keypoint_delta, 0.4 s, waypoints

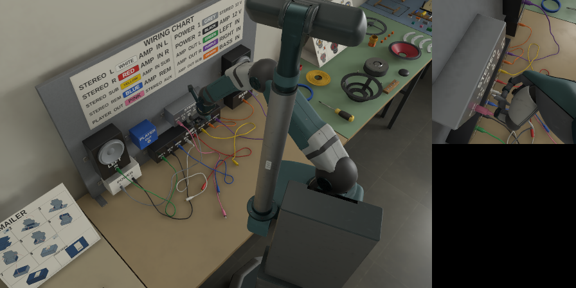R -114 1130 1045, -70 71 -8, 60 65 48, 0, tips 20 35 106, 22 56 108, 7 45 63. Base. Camera 1326, 0 77 64, 100 0 0

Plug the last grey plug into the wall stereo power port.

R494502505497496499502502503t501512494i499490493m500500500 B500500500
